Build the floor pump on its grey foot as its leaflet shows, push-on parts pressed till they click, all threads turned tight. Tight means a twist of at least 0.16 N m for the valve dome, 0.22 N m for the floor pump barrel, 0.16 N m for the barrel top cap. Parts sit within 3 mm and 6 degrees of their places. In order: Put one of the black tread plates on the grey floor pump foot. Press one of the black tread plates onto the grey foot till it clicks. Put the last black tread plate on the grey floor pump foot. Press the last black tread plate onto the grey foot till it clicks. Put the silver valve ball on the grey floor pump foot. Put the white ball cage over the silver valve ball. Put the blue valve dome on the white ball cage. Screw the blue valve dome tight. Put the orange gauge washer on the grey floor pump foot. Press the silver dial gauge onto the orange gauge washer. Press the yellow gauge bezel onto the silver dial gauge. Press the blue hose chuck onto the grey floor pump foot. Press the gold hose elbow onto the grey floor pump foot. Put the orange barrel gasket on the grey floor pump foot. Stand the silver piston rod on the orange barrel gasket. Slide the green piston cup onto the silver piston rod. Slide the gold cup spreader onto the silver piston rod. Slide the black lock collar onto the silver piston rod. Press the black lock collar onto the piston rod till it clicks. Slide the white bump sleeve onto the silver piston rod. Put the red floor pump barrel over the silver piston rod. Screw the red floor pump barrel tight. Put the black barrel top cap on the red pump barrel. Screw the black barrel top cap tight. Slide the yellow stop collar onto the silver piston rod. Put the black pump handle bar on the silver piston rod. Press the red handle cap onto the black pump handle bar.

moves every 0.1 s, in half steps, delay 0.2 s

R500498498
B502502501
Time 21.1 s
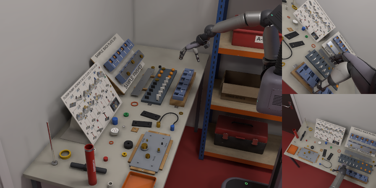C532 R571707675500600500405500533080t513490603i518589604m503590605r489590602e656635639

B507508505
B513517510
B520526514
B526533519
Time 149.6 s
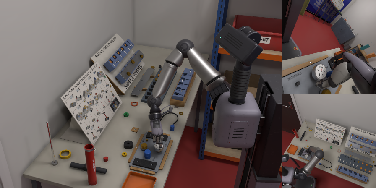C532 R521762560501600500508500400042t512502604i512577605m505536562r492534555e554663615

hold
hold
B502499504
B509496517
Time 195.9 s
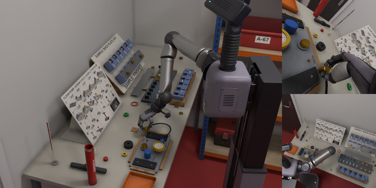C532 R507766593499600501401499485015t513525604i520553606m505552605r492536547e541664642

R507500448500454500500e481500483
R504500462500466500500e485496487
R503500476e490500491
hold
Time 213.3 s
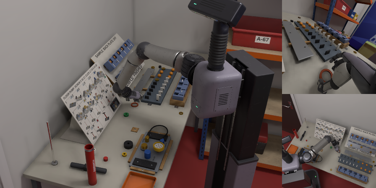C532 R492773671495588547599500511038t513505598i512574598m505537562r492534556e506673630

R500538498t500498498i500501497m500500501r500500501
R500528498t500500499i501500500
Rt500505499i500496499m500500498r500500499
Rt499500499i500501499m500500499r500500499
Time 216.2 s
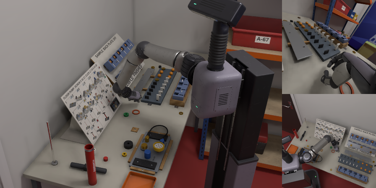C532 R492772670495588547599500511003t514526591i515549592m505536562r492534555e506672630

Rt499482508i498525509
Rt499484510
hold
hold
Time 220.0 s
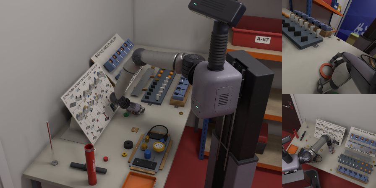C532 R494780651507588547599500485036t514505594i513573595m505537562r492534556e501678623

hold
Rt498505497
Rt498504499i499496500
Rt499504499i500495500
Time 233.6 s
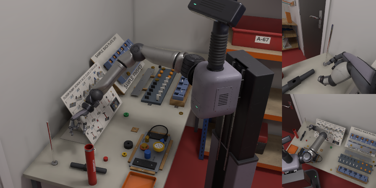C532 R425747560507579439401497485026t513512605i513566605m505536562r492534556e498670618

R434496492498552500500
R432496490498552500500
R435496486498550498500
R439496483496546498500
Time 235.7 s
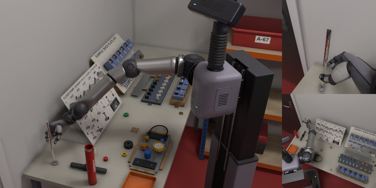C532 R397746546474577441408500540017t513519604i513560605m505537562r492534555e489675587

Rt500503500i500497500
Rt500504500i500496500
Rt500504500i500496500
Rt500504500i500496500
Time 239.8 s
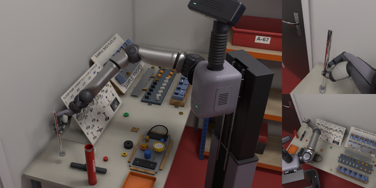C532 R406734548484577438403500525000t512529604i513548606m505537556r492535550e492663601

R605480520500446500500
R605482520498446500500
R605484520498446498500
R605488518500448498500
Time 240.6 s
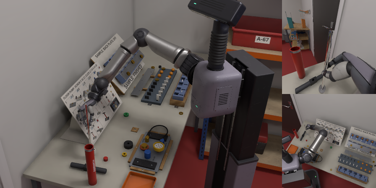C532 R441729554521577439406499466000t512530604i513548606m505537556r492535550e502651620

R605498518500446500500
R605500518500448500500
R605500518500448498500
R605502518500448498500
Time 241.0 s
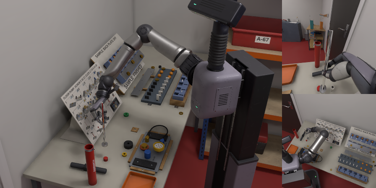C532 R456728557536577446418499443000t512530604i513548606m505537556r492535550e506647623

R605502518500446498500
R605502518500448498500
R605502518500448500500
R605502518500448500500e508480496
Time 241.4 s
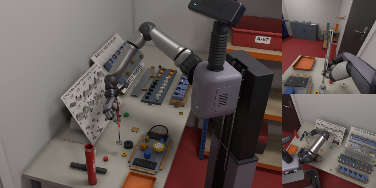C532 R475729561551576460439499420000t512530604i513548606m505537556r492535550e509645625

R605500518500446500500e504480492
R603502516500446498500
R597506515500450498500
R576522510500462498500
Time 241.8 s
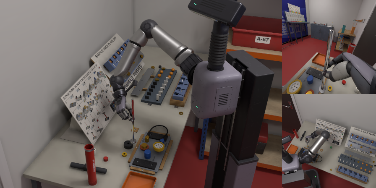C532 R489729564559577474461499408000t512530604i513548606m505537556r492535550e511643626

R548534507
R526532503500488500500
R510522501
Rt502506499
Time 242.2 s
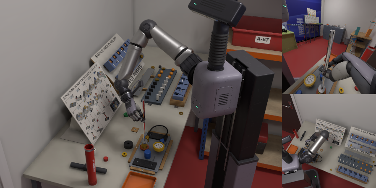C532 R502732566564576488482499402000t512530604i513548606m505537556r492535550e510642625

hold
R502500498
hold
hold
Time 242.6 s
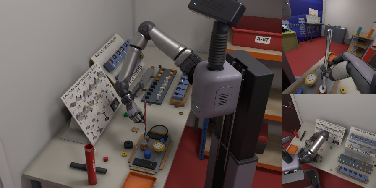C532 R504735567564576489485499401000t513529605i513548606m505537556r492535550e509644624

hold
hold
R500500498
hold
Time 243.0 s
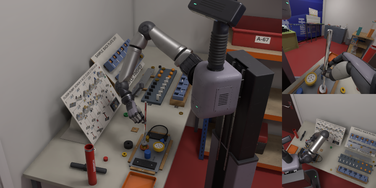C532 R504735567564576489485499401000t513529605i513548606m505537556r492535550e509644624

hold
hold
R498498500
R498498500502500502500
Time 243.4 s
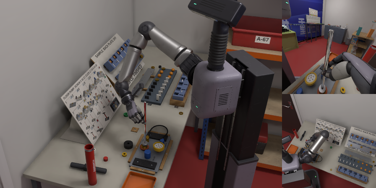C532 R504735567564576489485499401000t513529605i513548606m505537556r492535550e508644624

hold
hold
hold
R500500498
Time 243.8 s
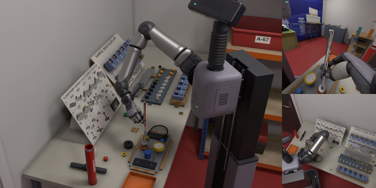C532 R503735567563577490485499401000t513529605i513548606m505537556r492535550e509644624

R500502496
R500506496
R500508498
R500508498
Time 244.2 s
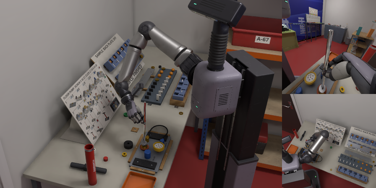C532 R503736567563577490485499401000t513529605i513548606m505537556r492535550e508644624

R502506498
R502504498
hold
hold
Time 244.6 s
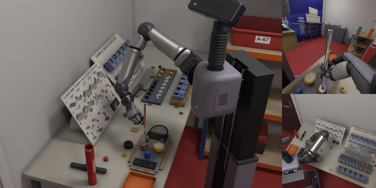C532 R503737567563577490485499401000t513529605i513548606m505537556r492535550e508645624

hold
R502492498
R502486498
hold
hold
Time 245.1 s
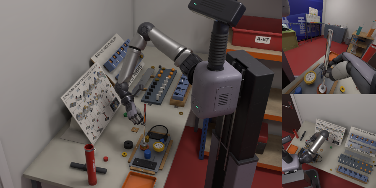C532 R503737567563577490485499401000t513529605i513548606m505537556r492535550e508645624

hold
hold
hold
hold
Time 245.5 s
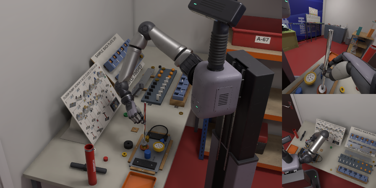C532 R503736566563577490485499401000t513529605i513548606m505537556r492535550e508644624

R502500498
R502504498
R502506498
R502506498
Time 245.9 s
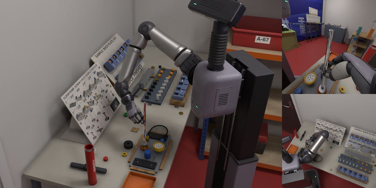C532 R503736566563577490485499401000t513529605i513548606m505537556r492535550e508644624

R502506498
hold
hold
hold
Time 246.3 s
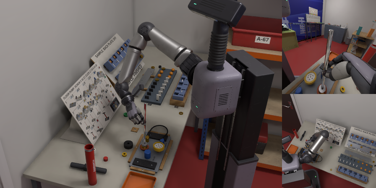C532 R503737566563577490485499401000t513529605i513548606m505537556r492535550e508645624

R500498498
Rt500506498
hold
Rt500505499i501495499
Rt500502500i500498500
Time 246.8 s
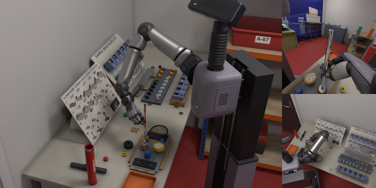C532 R503737566563577490485499401000t513529605i513548606m505537556r492535550e508645624

Rt501499500i500501500
Rt501498500i500502500
R502500498t501496500i500503500
Rt500496500i499504500
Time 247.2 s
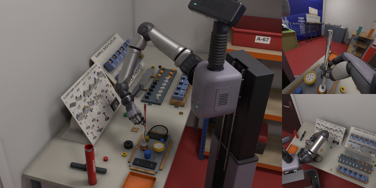C532 R503737566563577490485499401001t512529605i513549606m505537556r492535550e508645624

Rt500490499i499511499m500500502r500499503
Rr500499504
Rt500495500r500499504
Rm500500502r500500503
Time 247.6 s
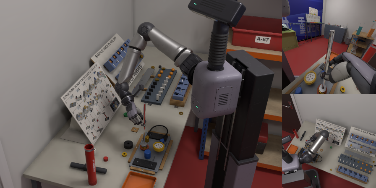C532 R503737566563577490485499401012t513521605i513556606m505537557r492534551e508645624

R498496500m500500504
R478486503m500500504
R458474508500502500500t500496500i500503500m500500502
R443472521500508500500t500488500i500512500m500500501
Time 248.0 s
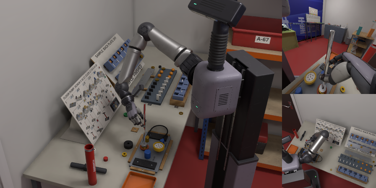C532 R503737566563577490485499401018t513518605i512561605m505537560r492534555e508645624

R440478539500516500500t500487500
R450498563500528500500
R463518582500538502500
R477534595502544502500
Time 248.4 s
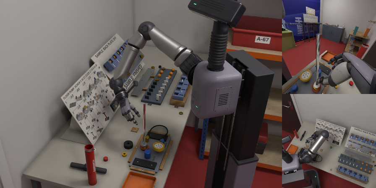C532 R494733570562577486480499402034t513507605i512572605m505537562r492534555e508644624

R484542599502548500500
R486544601502550500500
R486544601502550500500
R486546601502550500500e544528542
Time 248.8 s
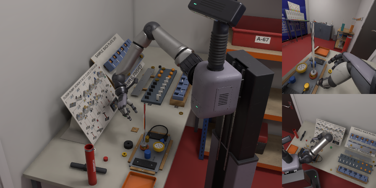C532 R490738585557577472457499410037t513505605i512573605m505537562r492534555e515648633

R486546601502550500500e540528536
R488546602502550500500
R486544601502550502500
R486544599502550502500
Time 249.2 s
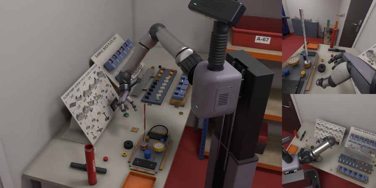C532 R487746601547577458433500425037t513504605i512573605m505537562r492534555e522653641

R486544599502550500500e519530517
R486546599502550500500
R488546602502550500500
R486544599502550500500
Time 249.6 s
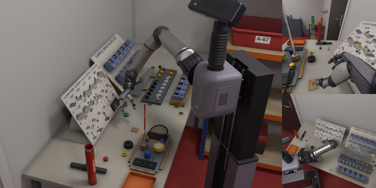C532 R484753617533578447416500447037t513504605i512573605m505537562r492534555e528658646

R486544599502550502500e517544513
R489546596502548502500
R489550588502546500500
R492554564502534500500
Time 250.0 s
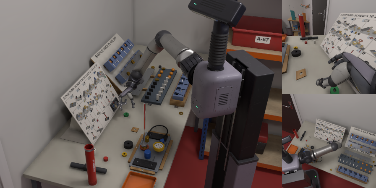C532 R481760633518578440404500472037t513504605i512573605m505537562r492534555e530665648

R496554538
R499542516
R500526506
hold
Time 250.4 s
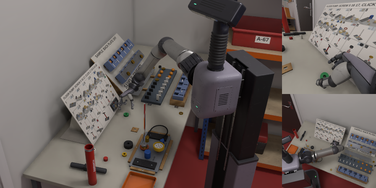C532 R480769643507578438401500488037t513504605i512573605m505537562r492534555e535675650

hold
hold
hold
hold
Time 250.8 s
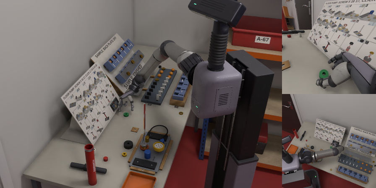C532 R480771643507579439401500489037t513504605i512573605m505537562r492534555e538680651

R500512496t500504500i500495500
R500524498
R500534498
R502534498t500503500i500498500
R500526496t500503500
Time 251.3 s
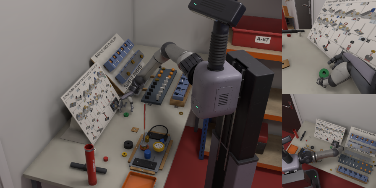C532 R480774643507579439401500489032t513508605i512569605m505537562r492534555e539682651

R500516496t500501500i500497500
Rt500505500i501493500m500500498r500500498
Rt500501500i500498500m499500500r500500501
Ri500503500m500500501r500500501
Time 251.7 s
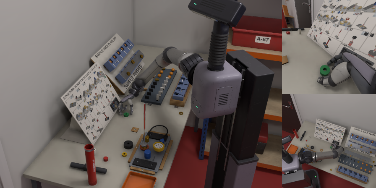C532 R479778643507579439401500489029t513510605i512566605m505537562r492534555e541689650

Rt500503500i500496500
Rt500505500i500495500
hold
Rt499505500i500495500
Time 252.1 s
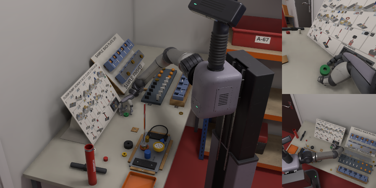C532 R480778643507579439401500489024t513512605i513563605m505537562r492534556e541689650

Rt499505500
Rt499505500i500495500
Rt499502500i500499500
Rt500505499i501495499m500500499r500500499
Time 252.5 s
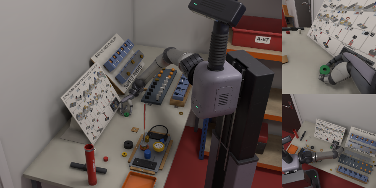C532 R480778643507579439401500489017t513517605i513558605m505537562r492534556e541689650

Rt500508498i501493498m500500497r500500497
R500494498t500506498i501494498
R500486498i500495499m500500497
R500474498t500505499m500500497r500500498
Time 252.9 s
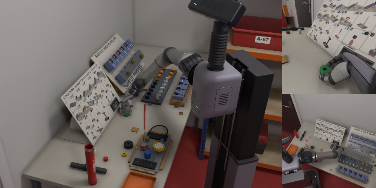C532 R480778643507579439401500489015t513519605i513557605m506537561r492534554e541689650

R502464500
R500454498r500501498
R500452498
R500464496
